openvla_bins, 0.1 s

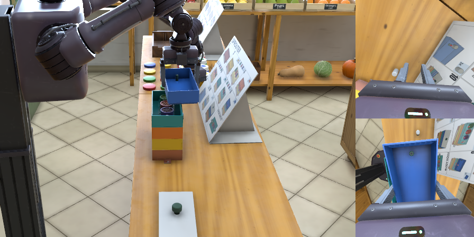R 7 -121 1594, -1 89 45, 99 -4 11, 99. L 51 -81 1890, -1 89 45, 89 -19 40, 33. Base. Camera 840, 2 -89 -45

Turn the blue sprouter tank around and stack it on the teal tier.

127 128 128 128 132 130 204 128 128 128 128 128 128 77 128 128 128
